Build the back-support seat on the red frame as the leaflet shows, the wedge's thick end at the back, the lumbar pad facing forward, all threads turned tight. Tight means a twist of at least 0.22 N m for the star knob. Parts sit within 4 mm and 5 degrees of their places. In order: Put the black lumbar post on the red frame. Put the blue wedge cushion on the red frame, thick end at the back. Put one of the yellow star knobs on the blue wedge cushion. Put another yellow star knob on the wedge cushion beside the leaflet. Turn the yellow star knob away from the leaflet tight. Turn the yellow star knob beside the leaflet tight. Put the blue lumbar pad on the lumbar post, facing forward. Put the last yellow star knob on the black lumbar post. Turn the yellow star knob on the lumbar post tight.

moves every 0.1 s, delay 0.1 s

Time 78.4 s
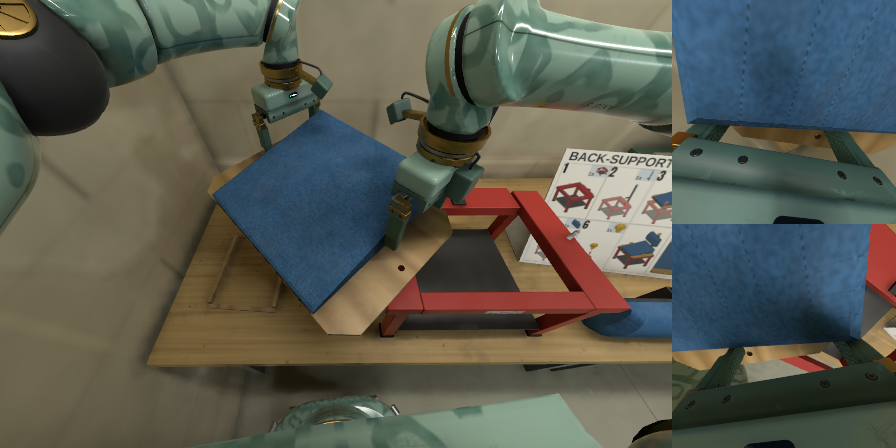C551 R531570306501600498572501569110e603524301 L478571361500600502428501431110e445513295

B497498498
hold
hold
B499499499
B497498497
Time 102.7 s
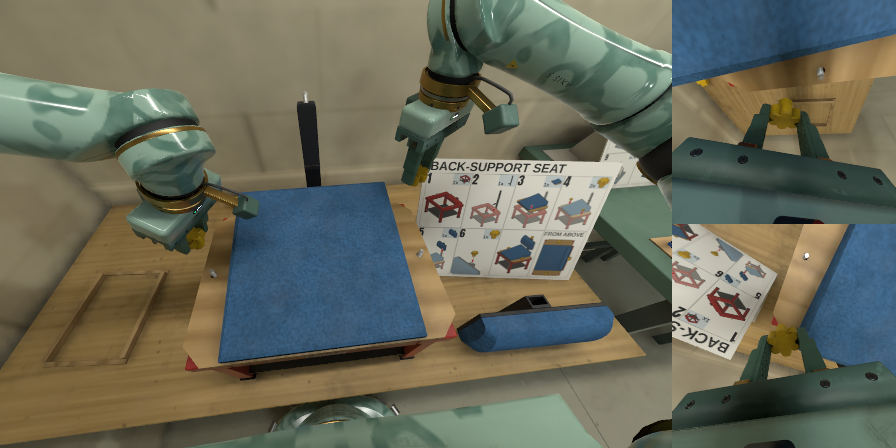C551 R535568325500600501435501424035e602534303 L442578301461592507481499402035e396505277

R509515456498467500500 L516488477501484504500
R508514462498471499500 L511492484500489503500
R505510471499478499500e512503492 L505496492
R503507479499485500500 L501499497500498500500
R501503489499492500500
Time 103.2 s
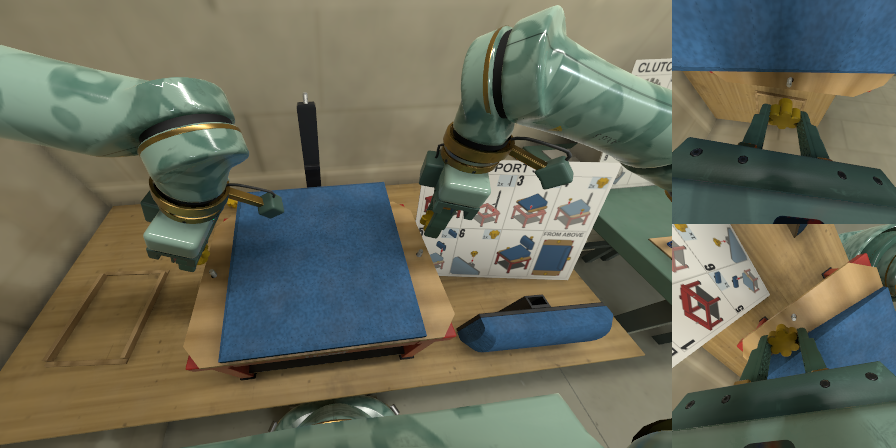C551 R540574307500600501475501403035e609538298 L447574294456590501498500400035e402504280

hold
R500500499
hold
hold
R500502499 L500502499
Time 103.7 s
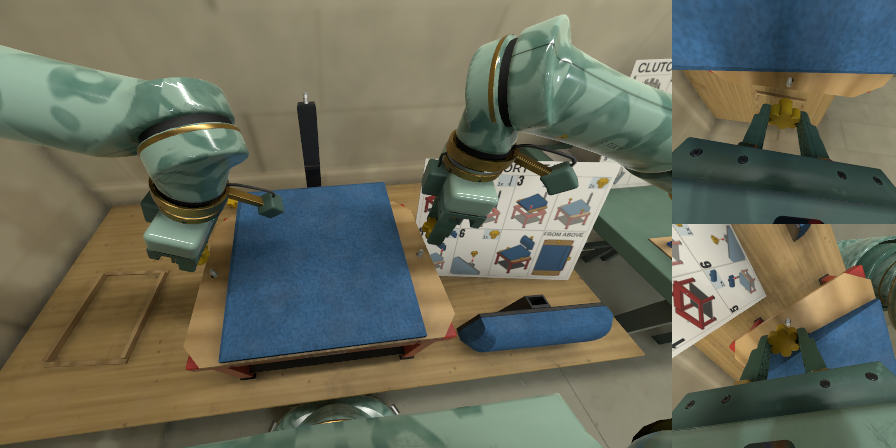C551 R540575306500600500479500402035e609539298 L447574294456590501499500400035e402504280

R499506498 L500506499499500500500
R498510497 L500510499
R497512497499500501500 L500513498
R497514497 L500514498
R498514497 L500514498
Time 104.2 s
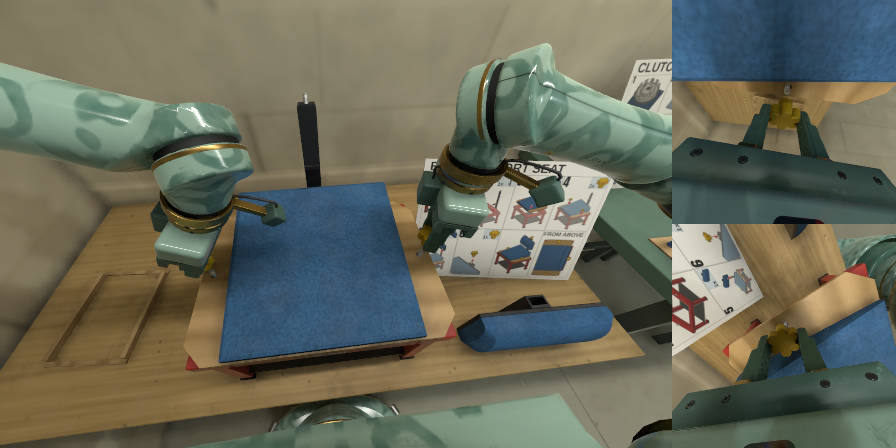C551 R539580305499600499479499402035e609542298 L447579294456590500499499400035e402506282

R499512498 L500511499
R500509499 L500508499
R500507500 L500506499
R500506500 L500507499
R500507500
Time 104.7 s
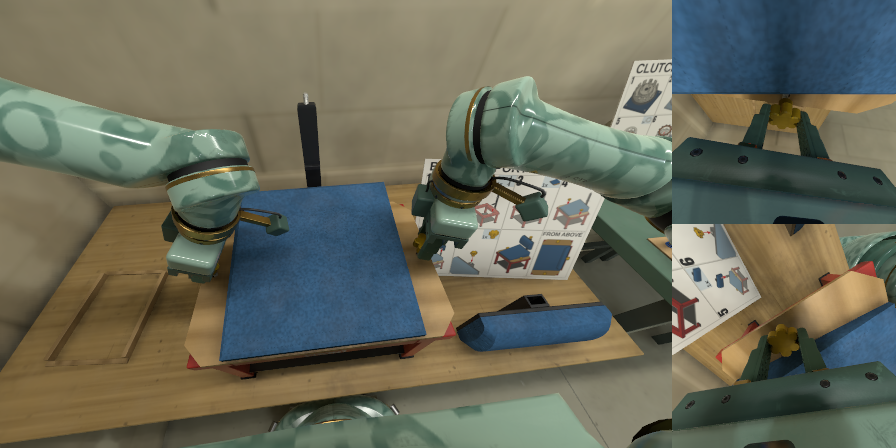C551 R538584305499600500479500402035e609547298 L447583294455589501499501400035e403510284

hold
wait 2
L499505500
L499503500
L499502500
L499501500
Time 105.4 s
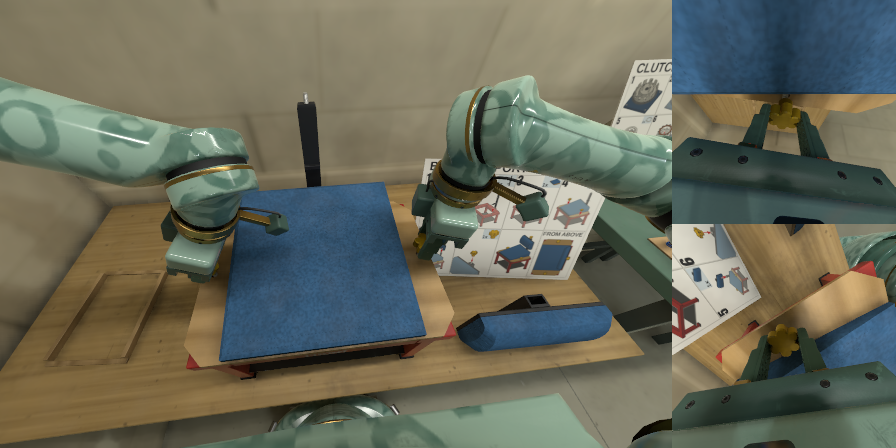C551 R538584304499600500479499402035e609546297 L447583294456590501498500400035e403509284

hold
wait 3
L500502500
hold
L501501500
L501501499
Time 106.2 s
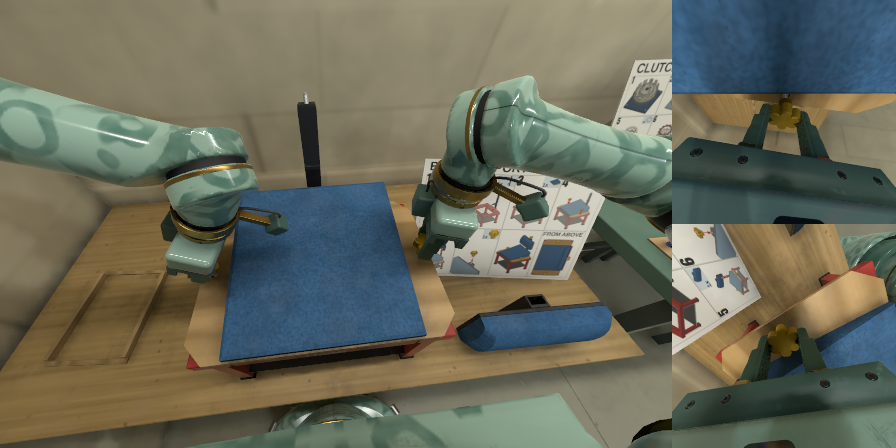C551 R538584304499600500479499402035e609546297 L447583294456590501499500400035e403510284

hold
L500502499
L499502499
L498501500
L497501500
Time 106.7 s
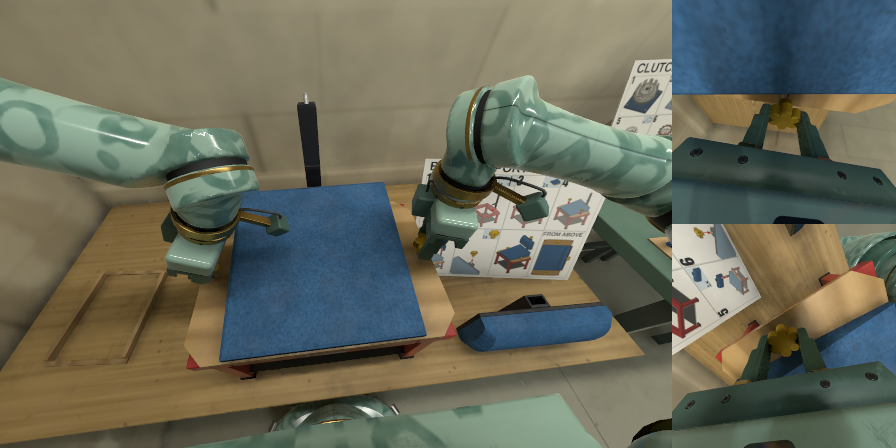C551 R538584304498600500479499402035e609546297 L447583293456590501498500400035e403510284

L498502501
L499502502
L499501503
L500501504
L501502504
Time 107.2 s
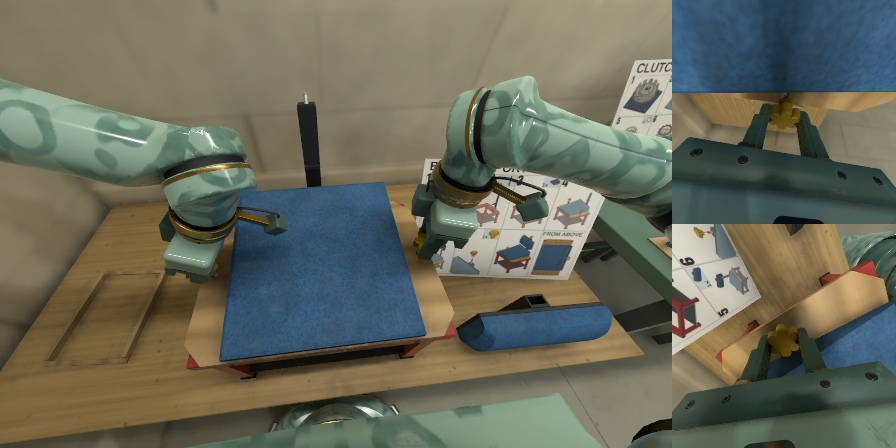C551 R538584304499600500479500402035e609546297 L446583294456590500499499400035e402510284

hold
L501501501
hold
L500500500
L500501499499500499500
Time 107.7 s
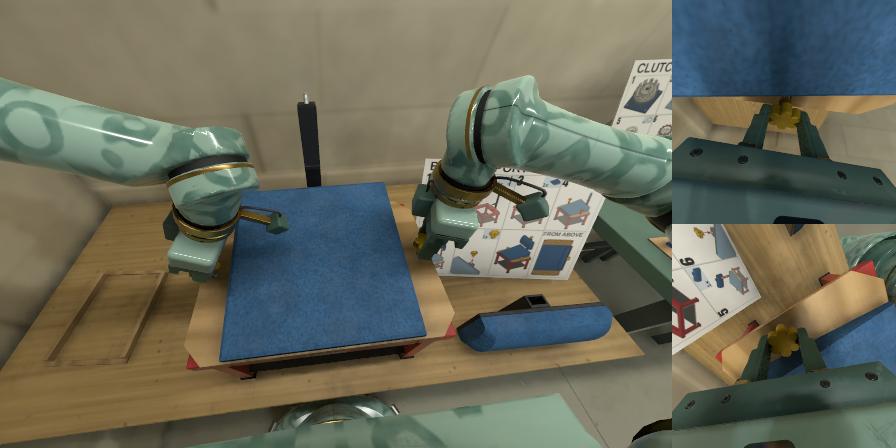C551 R538584304499600500479499402035e609546297 L447583294456590500499500400035e403510284

L501502500498500498500
L501503500498500497500
L501503500498500497500
R500503499
L501501498499500498500
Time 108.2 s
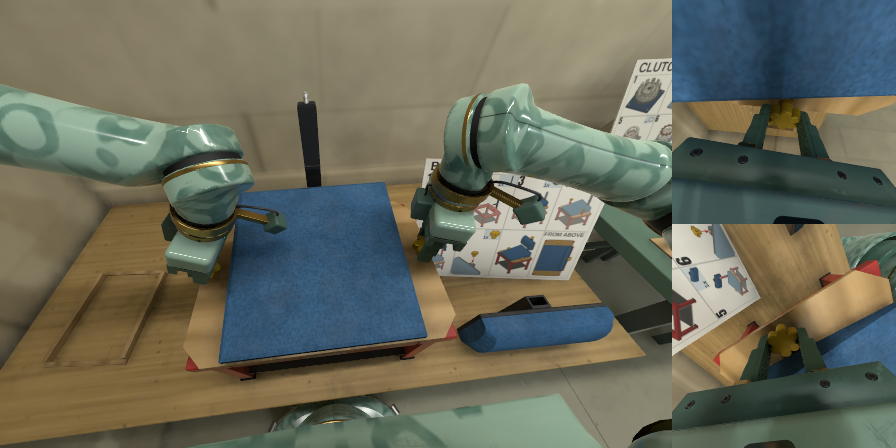C551 R538586304499600499479499402035e609548297 L447585294460592497499496400035e401511283

L501501498498500498500
L502502498498500498500
L502502499498500498500
L501502499
L501502499499500498500
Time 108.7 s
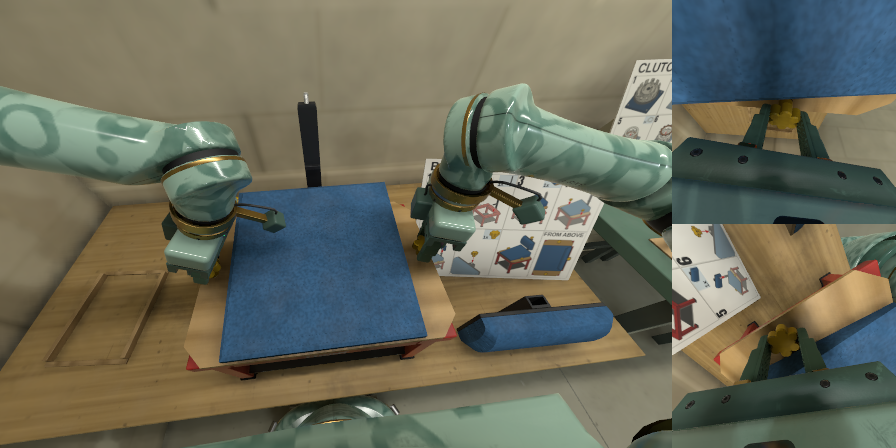C551 R538586304499600499479499402035e609548297 L447585294462592495498494400035e400512283

L501502498499500498500
hold
L500502499498500498500
hold
L500499499501500500500
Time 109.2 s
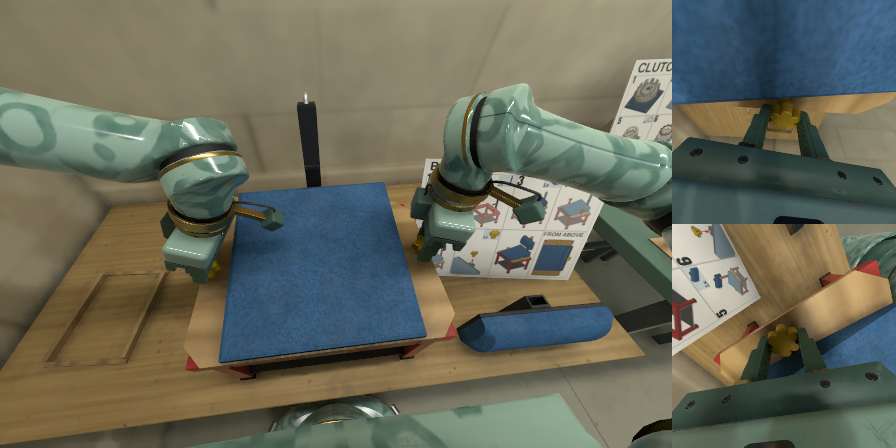C551 R538586304499600499479499402035e609548297 L446585294463593493498492400035e399513282

hold
hold
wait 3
R500500499
R500501499
R500502499
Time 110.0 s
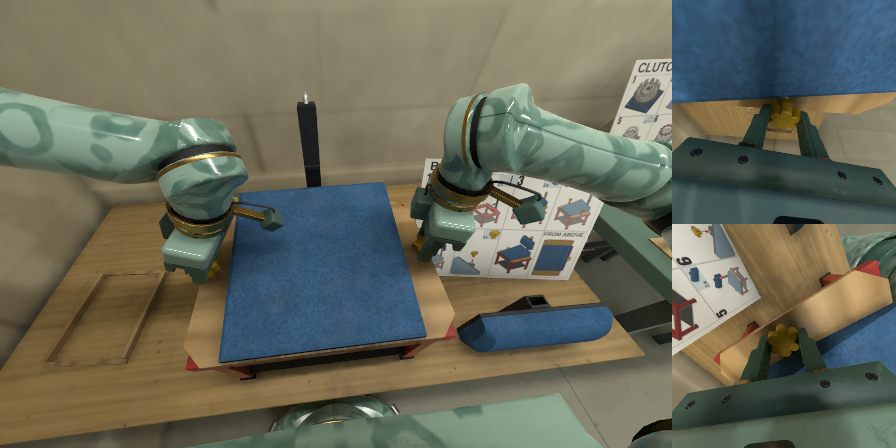C551 R538586304499600499479499402035e609548297 L446585294463593495498494400035e399513282

R500502499
R500502499
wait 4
R500502499
hold
hold
R501502500
R501502499
R501501498
hold
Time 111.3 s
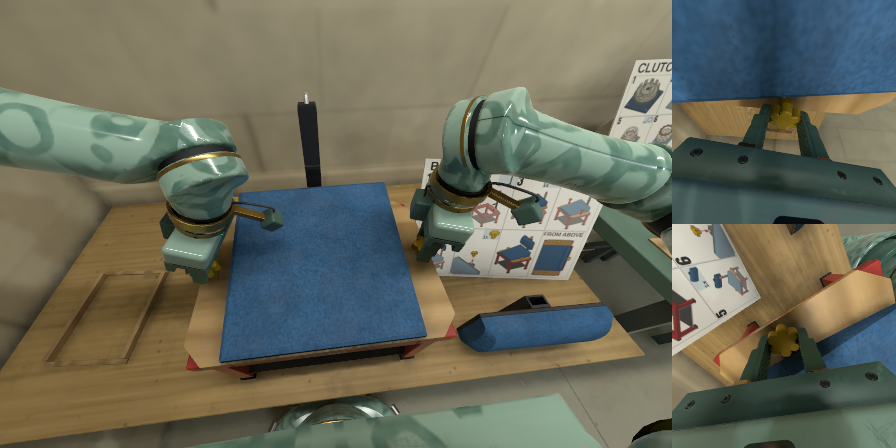C551 R538586304499600499479499402035e609548297 L447585294463593495498494400035e399513282

R501502498
R500502497
R499502497
R499502498
hold
R498501498
R498501499
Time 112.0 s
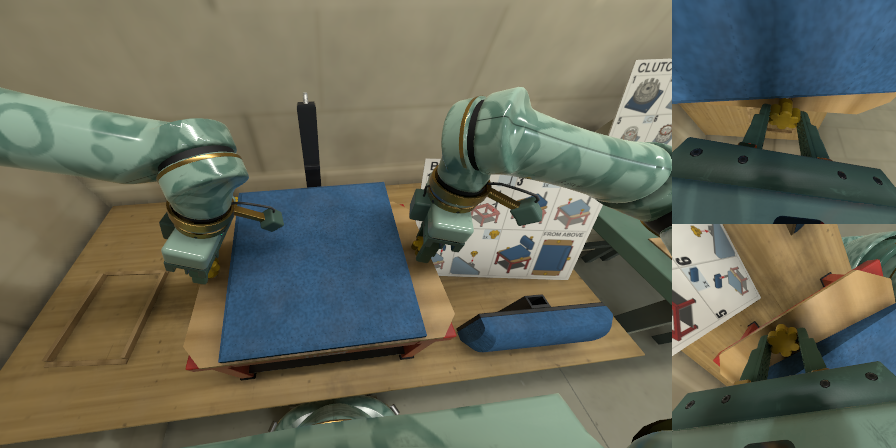C551 R538586304499600499479499402035e609548297 L446585294462593495498494400035e399513282

hold
R499502500
R499502501
hold
R500501501 L500500499499500500500
R501501501
hold
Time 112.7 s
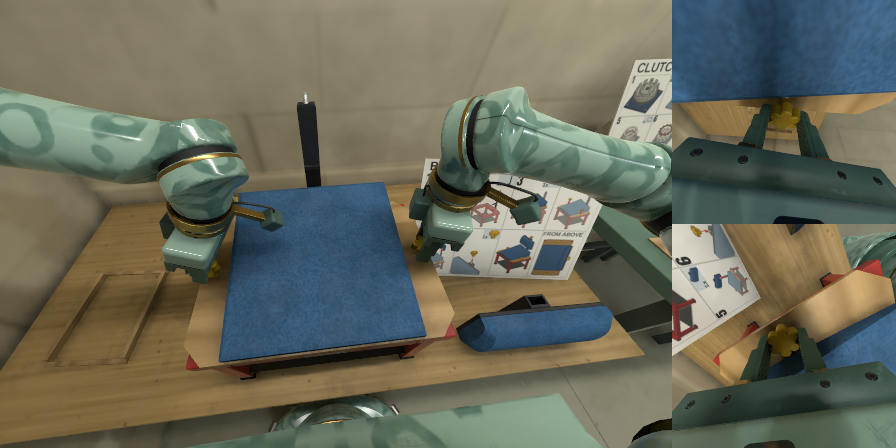C551 R538586305499600499479499402035e609548297 L446585294462593495498494400035e399513282

R502502502
R502502501 L500500499
R503502500
R503501499
R502502499
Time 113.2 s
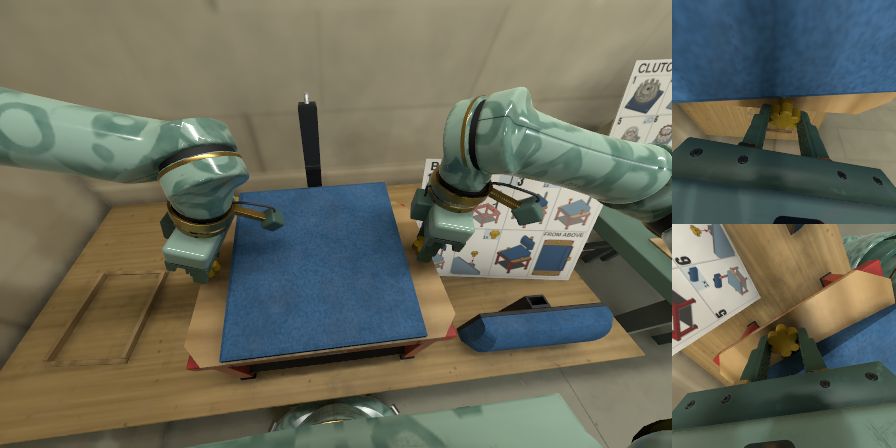C551 R539586304499600499479499402035e610548297 L447585294463593495498494400035e399513282

R501502499
R500502499
R499502499
R498501499
hold
R499502499
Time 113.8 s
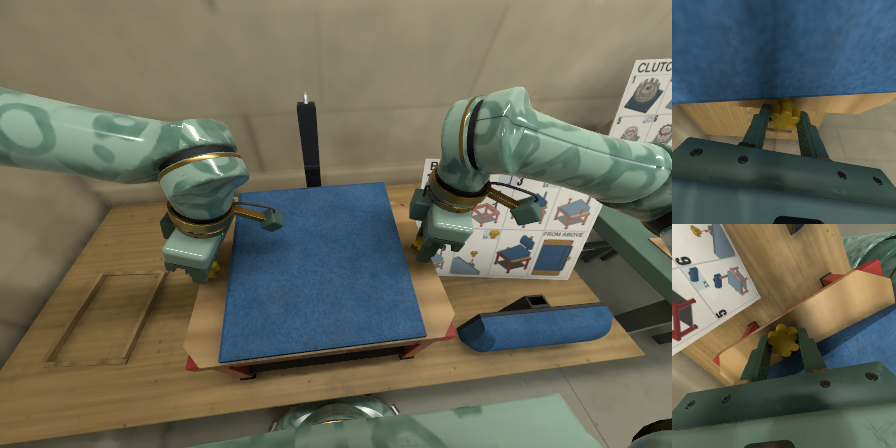C551 R538586304499600499479499402035e609548297 L446585294462592494498493400035e399513282

hold
hold
R498501498
R497501497
hold
R497502498
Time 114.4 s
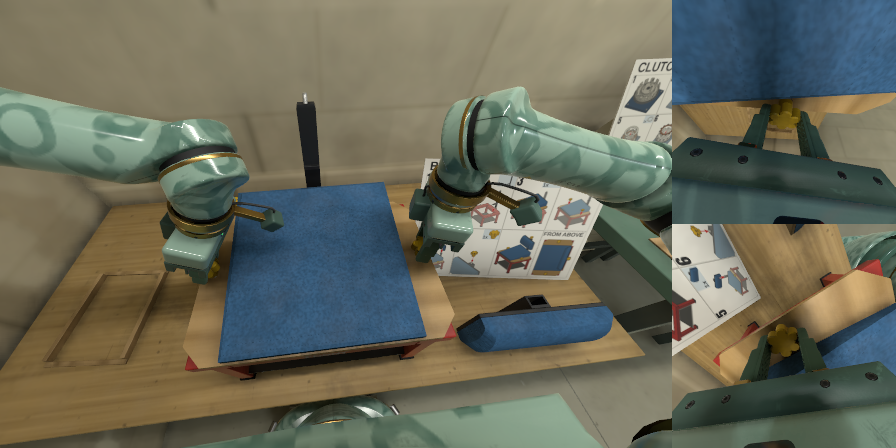C551 R538586304499600499479499402035e609548297 L446585294462592494498493400035e399512282

R498502498
R499501499
R500501499
R499501500
R496500502
R496499502
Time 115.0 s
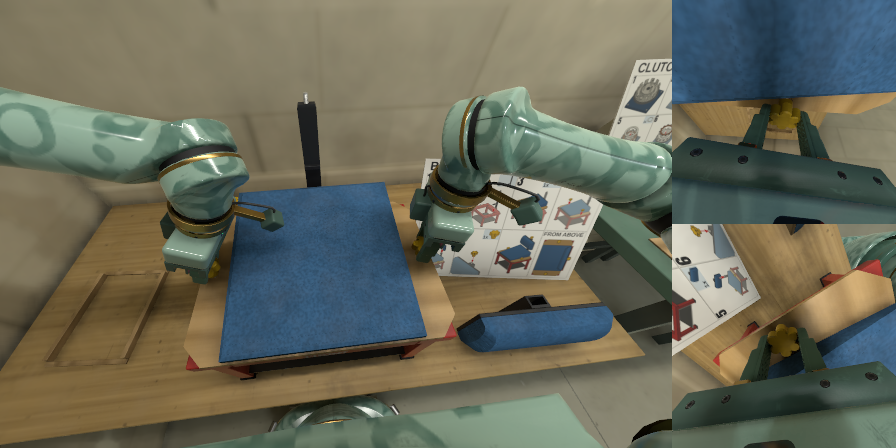C551 R538586304499600499479499402035e609548297 L446585294462593495498493400035e399513282

R496498502
R497498501
R497499501
R497501501500500500500
R497502501
hold
R499502500
R501502500
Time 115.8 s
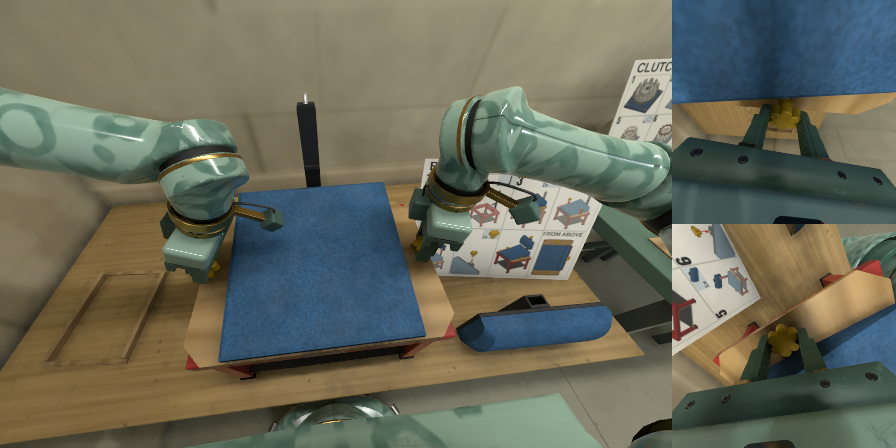C551 R538586305499600499479499402035e609548297 L446585294462592495498494400035e399513282

R502502499
R503501499
R503501498
R502502498
R501502499
hold
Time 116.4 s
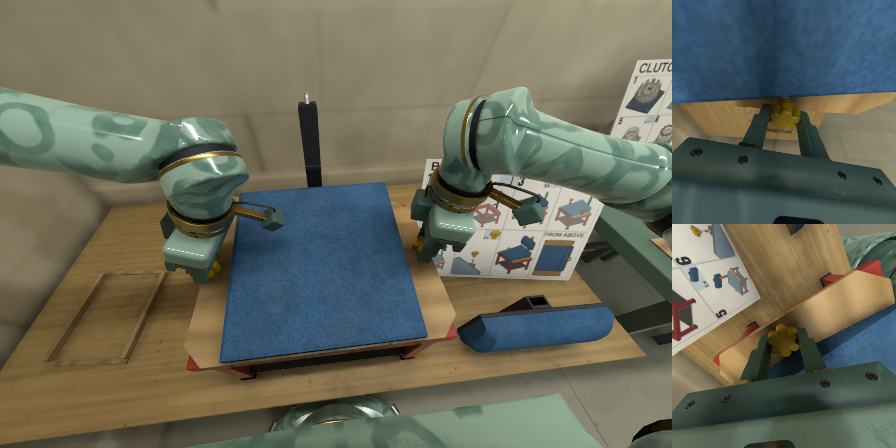C551 R539586304499600499479499402035e610548297 L447585294463593494498493400035e399513282

hold
R501502497499500500500
R501501495
R501500495
R501499496
R500499497
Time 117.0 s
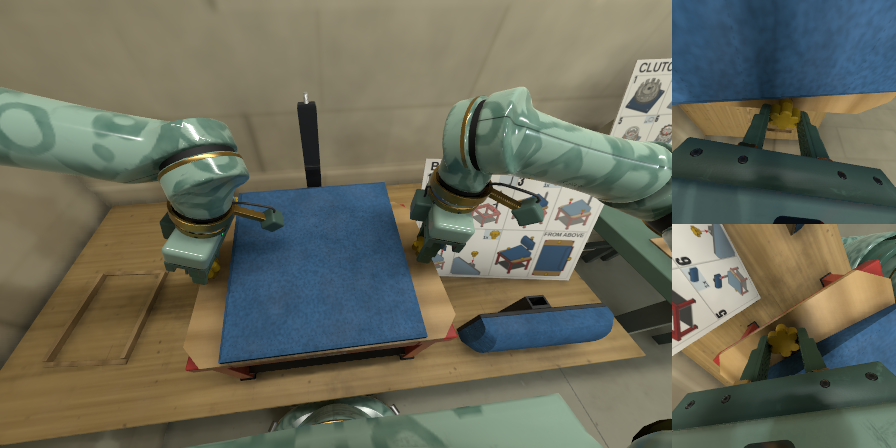C551 R538586304499600499479499402035e609548296 L447585294463593494498493400035e399513282

R500500498
R500501498
R500502498
R500503498
hold
R500502499
hold
R500501500
hold
R500502500
R500502501
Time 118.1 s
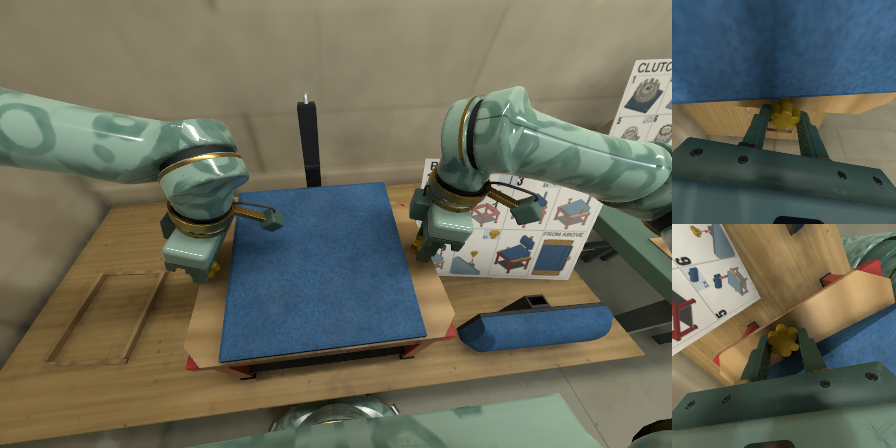C551 R538586305499600499479499402035e609548297 L446585294462593495498494400035e399513283

R499502502
R500501503
R501501504
hold
R501499503
R501498501
R501498499
R501499499
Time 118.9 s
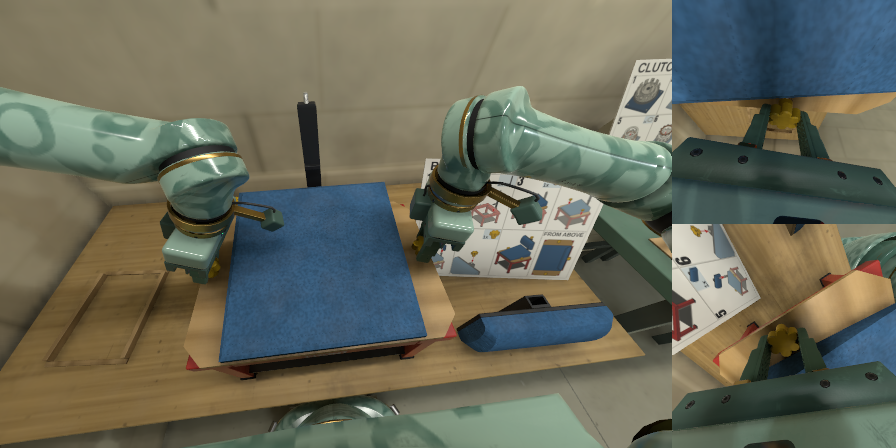C551 R538586304499600499479499402035e609548297 L447585294463593494498493400035e399513282

R501501499
R501502499
R501503499
R500503499
hold
R500502499
R499502500
hold
R501501500
hold
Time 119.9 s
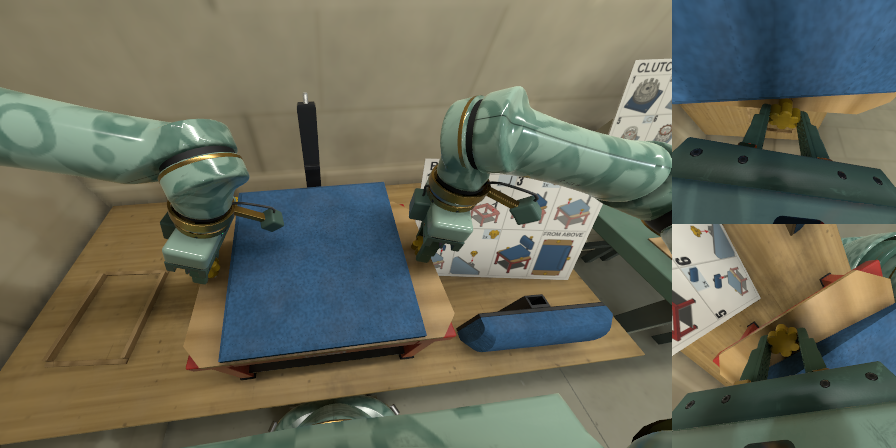C551 R538586304499600499479499402035e609548297 L446585294462592495498494400035e399513282

R501502501
R502502501
R503501501
R505501501
R505502502
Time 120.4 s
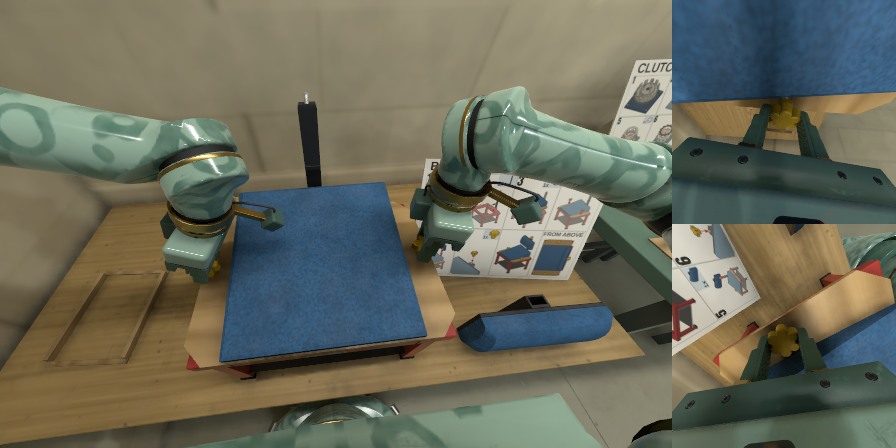C551 R539586304499600499479499402035e610548297 L447585294463593495498494400035e399513282

R504501501
R502500501
R500499500
R498498499
R498500499
